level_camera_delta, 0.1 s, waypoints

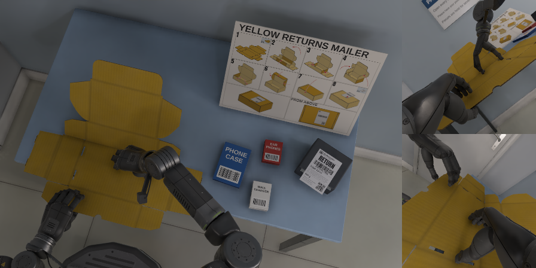R -198 1286 318, -1 100 1, -94 -1 35, 84, tips 15 -4 125, 21 99 126, 4 92 125, -13 98 122, -27 95 107. L -358 1293 219, 23 79 57, -31 62 -72, 37, tips 15 -21 125, 21 -72 125, 4 -73 125, -12 -73 122, -28 -75 110. Base. Camera 2082, 1 95 32, 100 -1 0

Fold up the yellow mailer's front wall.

R501510498499500499506t500499500i500500500m500510500r500501500l500504498 L503480506499500500499t500500500i500500500m500501499l500500500 B500501500
